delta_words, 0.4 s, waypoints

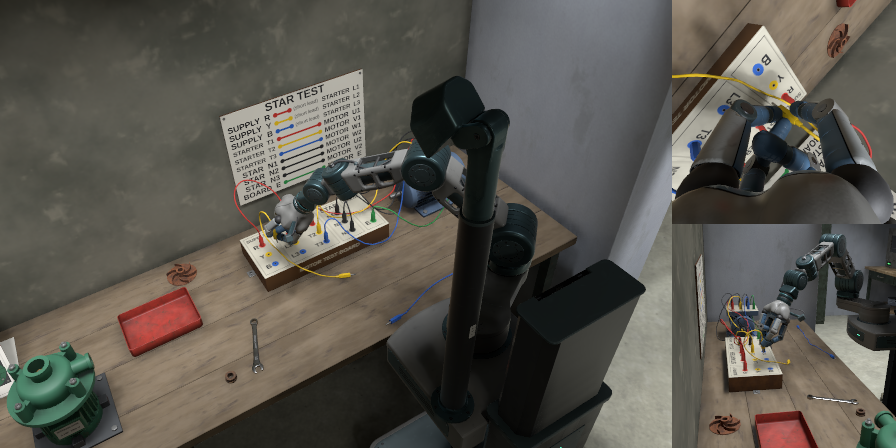R -235 1089 1192, -53 80 29, -41 -54 74, 0, tips 0 -16 157, 24 0 161, 0 -24 98, 0 0 150. Base. Camera 2006, -4 67 74, 100 7 0

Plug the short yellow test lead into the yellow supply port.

R left 8 up 25 near 15 tipaway 1 cw 14 tipright 1t500501500i482500492m500500500r509500494 B500500500
